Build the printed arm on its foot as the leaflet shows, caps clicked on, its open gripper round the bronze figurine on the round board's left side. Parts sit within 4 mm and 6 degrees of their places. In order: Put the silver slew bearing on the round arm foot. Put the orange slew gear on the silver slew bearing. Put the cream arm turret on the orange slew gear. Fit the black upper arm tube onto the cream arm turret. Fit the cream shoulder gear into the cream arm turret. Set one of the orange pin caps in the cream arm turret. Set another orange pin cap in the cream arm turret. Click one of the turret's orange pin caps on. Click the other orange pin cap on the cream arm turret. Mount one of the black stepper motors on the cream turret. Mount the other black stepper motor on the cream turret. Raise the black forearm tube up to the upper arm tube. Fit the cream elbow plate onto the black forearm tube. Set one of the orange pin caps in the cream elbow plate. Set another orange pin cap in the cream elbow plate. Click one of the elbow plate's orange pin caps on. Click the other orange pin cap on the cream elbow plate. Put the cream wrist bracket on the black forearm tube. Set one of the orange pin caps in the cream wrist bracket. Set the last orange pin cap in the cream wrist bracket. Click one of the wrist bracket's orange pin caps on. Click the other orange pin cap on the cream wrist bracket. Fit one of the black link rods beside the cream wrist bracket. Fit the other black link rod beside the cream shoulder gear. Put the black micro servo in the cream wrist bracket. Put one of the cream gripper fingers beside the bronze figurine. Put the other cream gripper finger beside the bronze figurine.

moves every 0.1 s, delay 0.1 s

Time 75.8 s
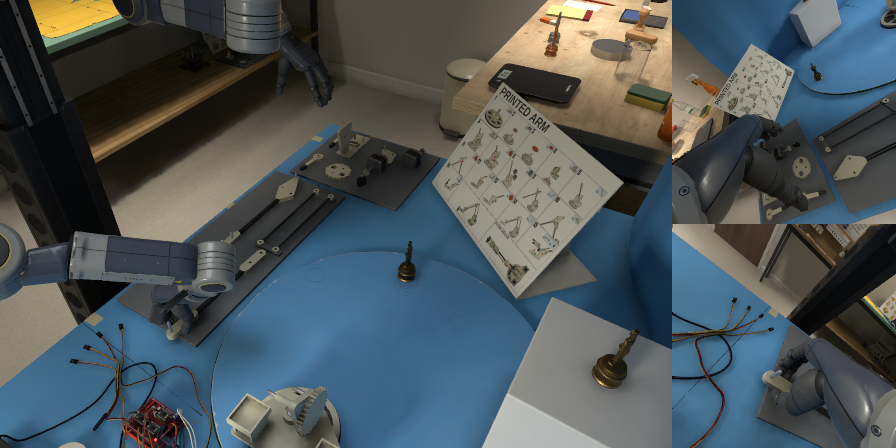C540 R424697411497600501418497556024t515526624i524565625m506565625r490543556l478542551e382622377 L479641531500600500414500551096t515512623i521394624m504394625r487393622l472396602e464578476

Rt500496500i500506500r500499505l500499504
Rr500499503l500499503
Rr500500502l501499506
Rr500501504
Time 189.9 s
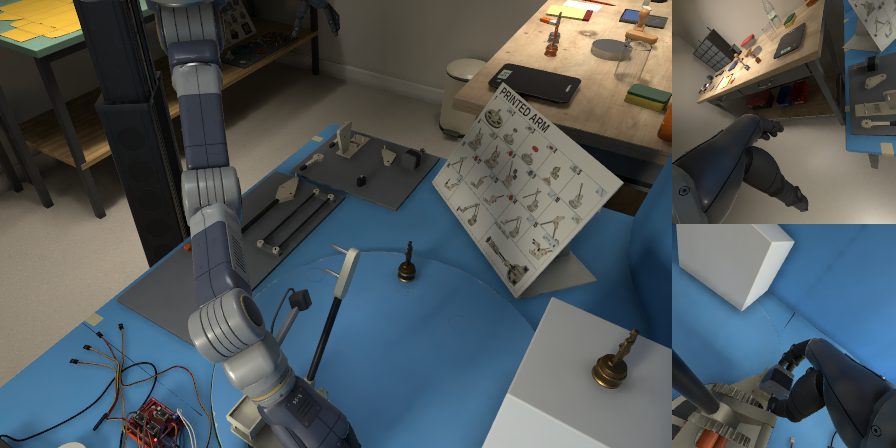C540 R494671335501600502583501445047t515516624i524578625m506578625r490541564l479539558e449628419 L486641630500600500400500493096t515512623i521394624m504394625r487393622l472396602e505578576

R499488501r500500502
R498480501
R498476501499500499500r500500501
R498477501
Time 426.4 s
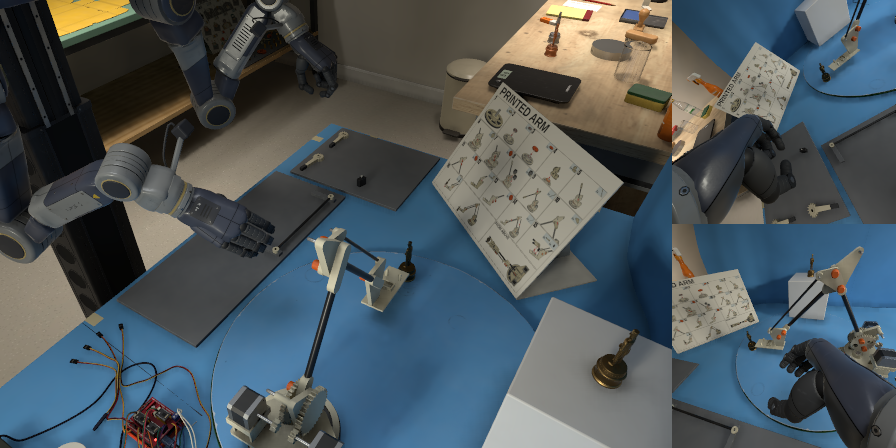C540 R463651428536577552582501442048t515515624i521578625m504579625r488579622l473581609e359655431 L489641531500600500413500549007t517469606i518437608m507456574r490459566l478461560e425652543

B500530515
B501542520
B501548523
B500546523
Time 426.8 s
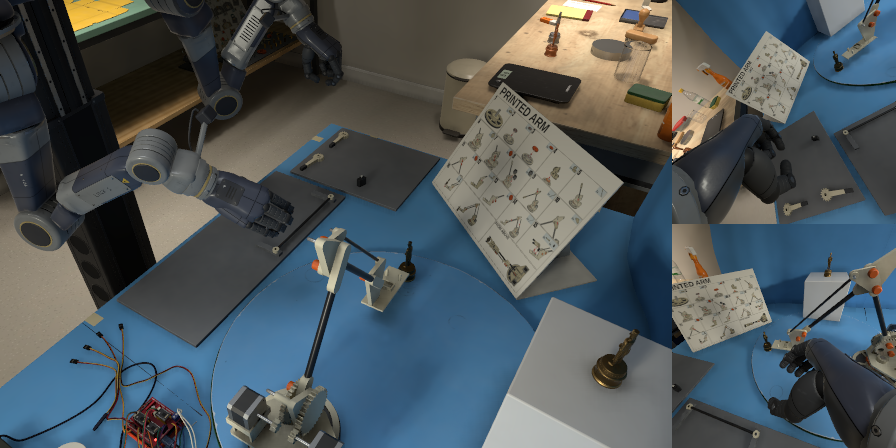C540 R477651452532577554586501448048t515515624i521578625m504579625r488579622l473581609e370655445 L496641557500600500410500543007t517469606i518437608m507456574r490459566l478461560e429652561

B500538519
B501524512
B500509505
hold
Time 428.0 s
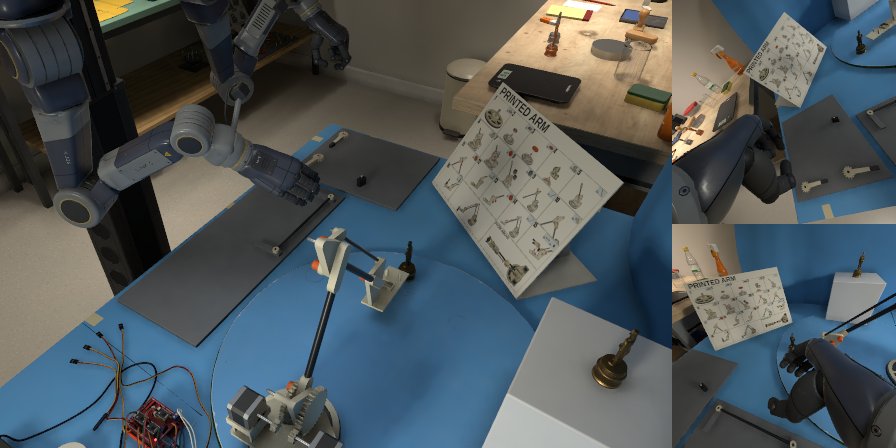C540 R481651462531577555587501451048t515515624i521578625m504579625r488579622l473581609e377655455 L497641567500600500408500540007t517469606i518437608m507456574r490459566l478461560e432652573

Rt500493501i499509501m500488495r500493497l500498500
Rt500483501i497519501m501474479r501476486l502483497
Rt500477500i495522499m502468463r502462462l505465483
Rt500479498i495517497m502478459r502469454l506462462
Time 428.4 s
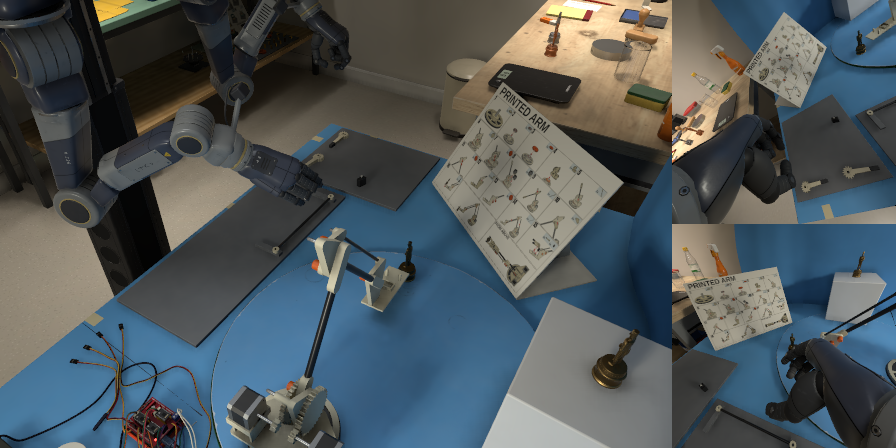C540 R481651462531577555587501451060t515500625i518597626m505553605r488553607l475562605e377655455 L498641568500600500408500540007t517469606i518437608m507456574r490459566l478461560e432652573

Rm501491471r502486463l504476458
Rr501499480l501493470
Rm500500495l500500486
Rt500501500i500499500r500501496l500500494
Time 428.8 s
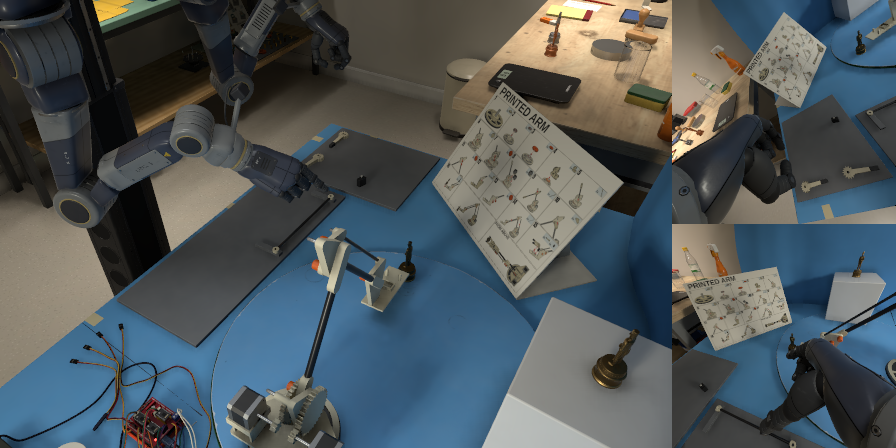C540 R481651462531577555587501451071t515488623i515603625m506544575r490540568l478539561e377655455 L497641567500600500408500540007t517469606i518437608m507456574r490459566l478461560e432652573

R499502502499500500500t500509501i500491501
R499505504497500501500t500514502i500488501
R499510508495500503500t500514499
R499516513492501505500t500512493
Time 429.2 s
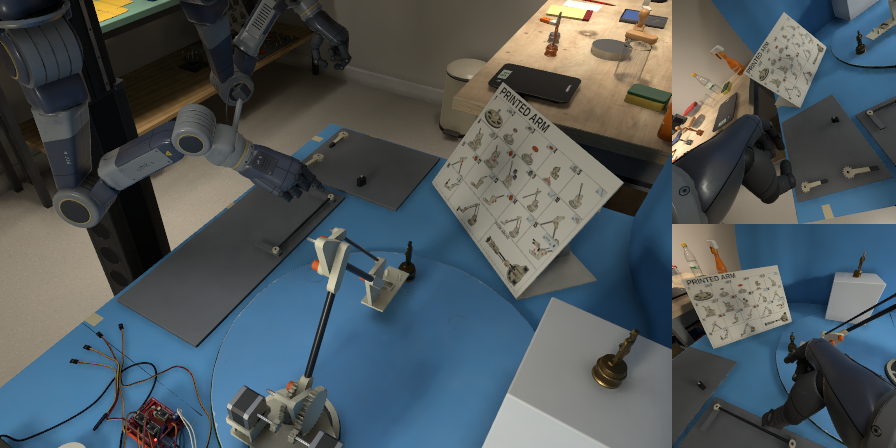C540 R481654464529580552587500451052t515500624i515590627m506544575r490540566l478539559e377655455 L497641567500600500408500540007t517469606i518437608m507456574r490459566l478461560e432652573

R499522517489501507500t500511487i500494490
R499526520487501508500t500511484i500491485
R500529522485501508500t501512488i501490483
R500530523485501508500t501513493i501491489
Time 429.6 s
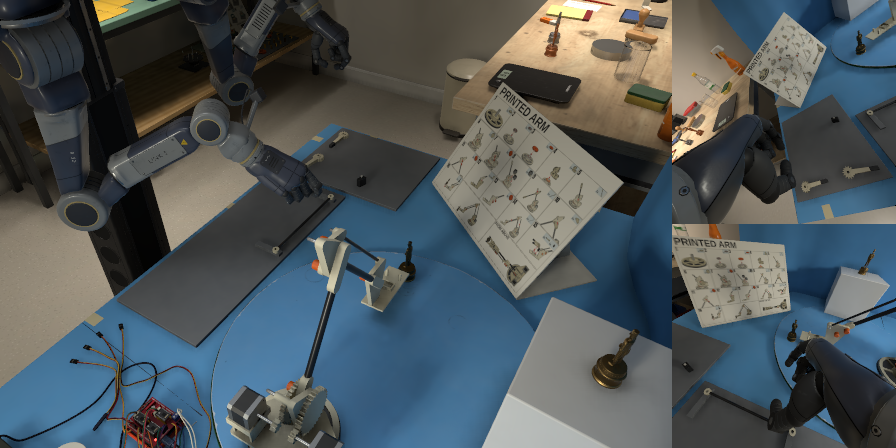C540 R481667473518593532586501449029t516517608i516579610m506544575r490540566l478539559e380655452 L497641568500600500408500540007t517469606i518437608m507456574r490459566l478461560e432652573

R499530523485501509500t501510498i501490496
R499530523485501509500t501511499i501490499
R500530522486501508500t501507500i502488500
R500530519487501507500i501495500
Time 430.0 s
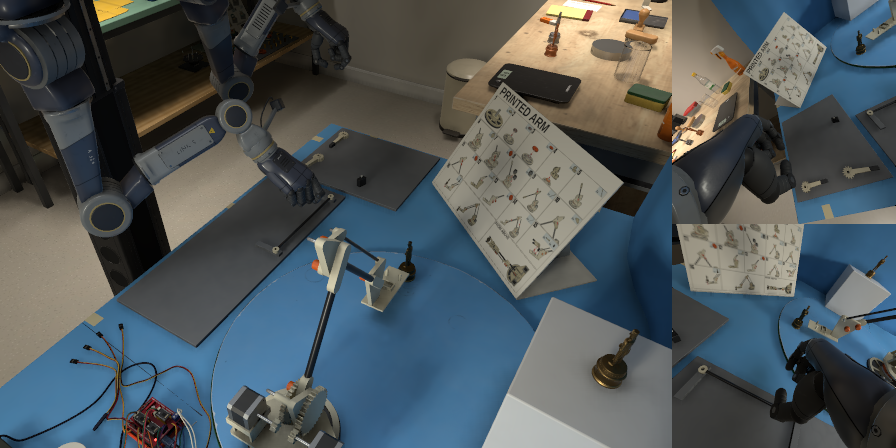C540 R481681482506599510585500447011t517529606i518566608m506544575r490540566l478539559e393654446 L498641568500600500408500540007t517469606i518437608m507456574r490459566l478461560e432652573

R499527515490501506500t500502500i500495500
R499522511493501504500t499496500i500497499m500500499
R499517507496500503500t500505497i502489495m500500497r500500497l501501498
R499512503t500502500i500499500m500499500r499500500l501500500
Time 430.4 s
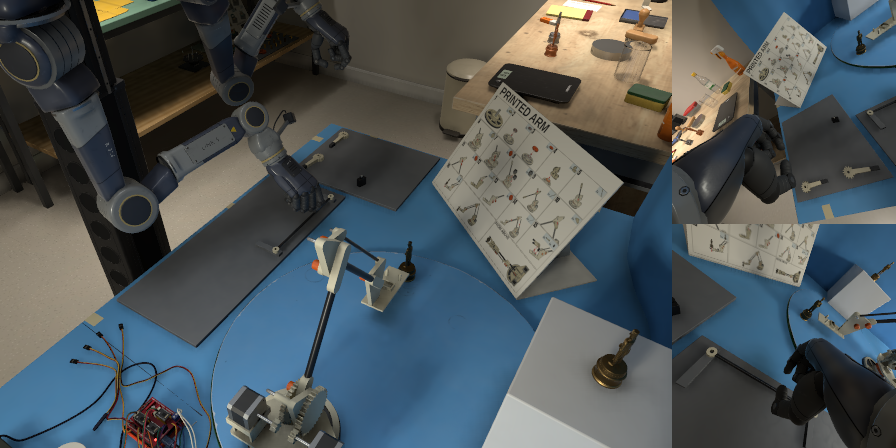C540 R481690486500600501584500446009t517529606i518561607m506544574r490540566l479539559e401653447 L498641568500600500408500540007t517469606i518437608m507456574r490459566l478461560e432652573

R499506501t501507497i501494497m500500499r500500499l500500499
R498502500500500500500t500499501i499505502m500500502r500500501l500500501
Ri499503502l500500501
Rm500500501r500500501
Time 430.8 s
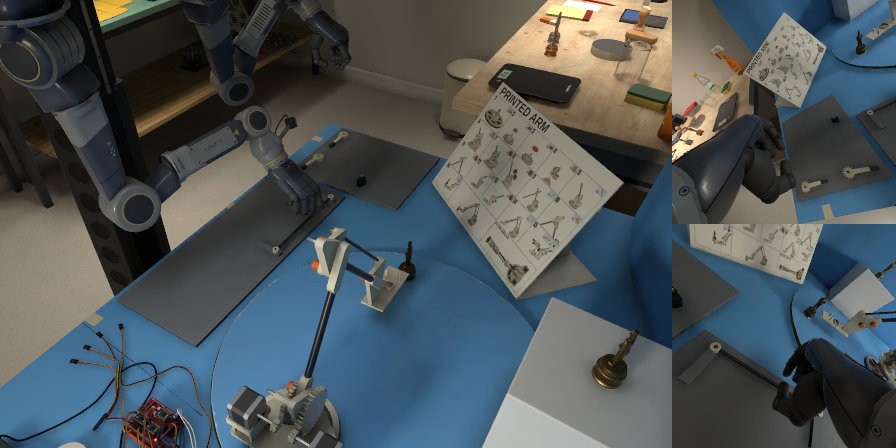C540 R481692487500600500584500446005t517532605i518561607m506544574r490540565l479539559e402653447 L497641568500600500408500540007t517469606i518437608m507456574r490459566l478461560e432652573

Rt500499501
R499501499
R499505499
R499510498
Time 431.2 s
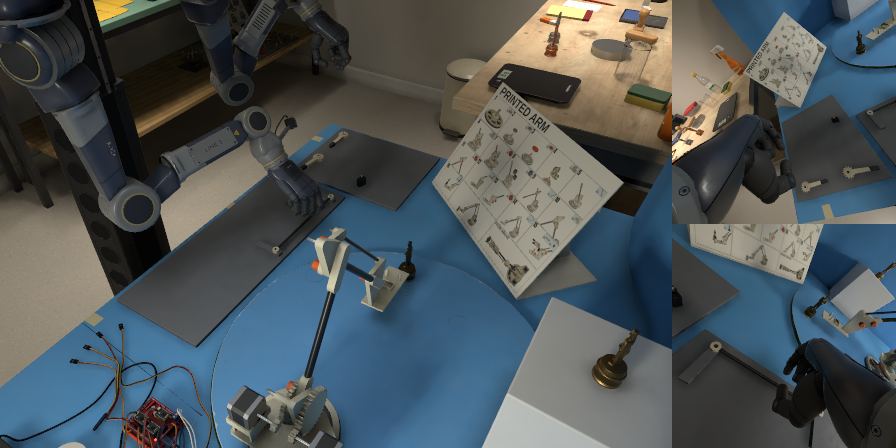C540 R481694486500600500584501446006t517531606i518562608m506543574r490540566l479539560e401653447 L498641568500600500408500540007t517469606i518437608m507456574r490459566l478461560e432652573

R499514498499500499500
R499514499
R499512499
R499509499
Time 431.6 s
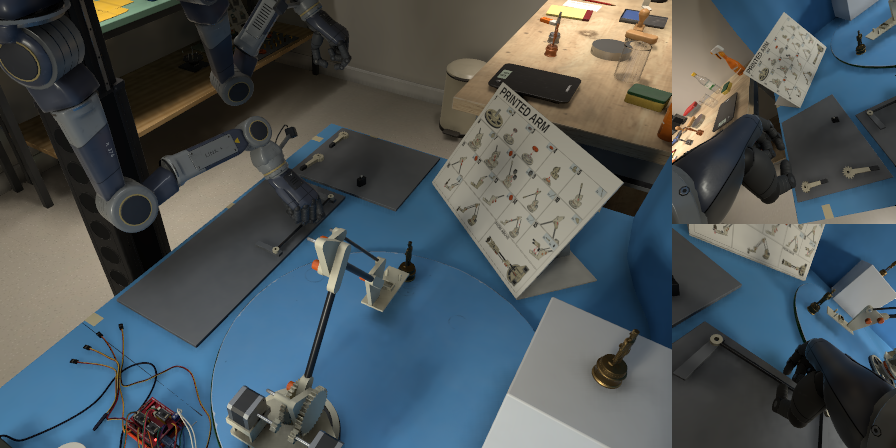C540 R481699486500600499584499446006t517531606i518562608m506543574r490540566l479539560e400653447 L498641568500600500408500540007t517469606i518437608m507456574r490459566l478461560e432652573

R498506499
R498503500
R499501500
hold
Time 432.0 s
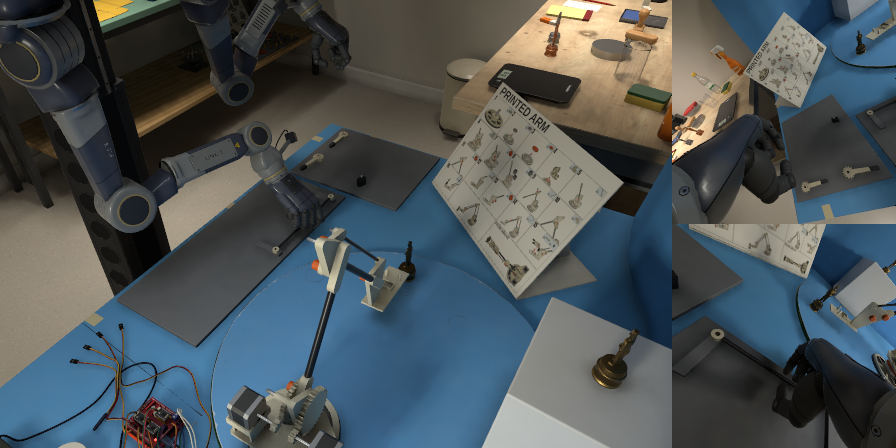C540 R481701486500600499584499446006t517531606i518562608m506543574r490540566l479539560e399653447 L498641568500600500408500540007t517469606i518437608m507456574r490459566l478461560e432652573

hold
Rt500505500i501495500
hold
Ri501494500
Ri500494500
Ri500495500
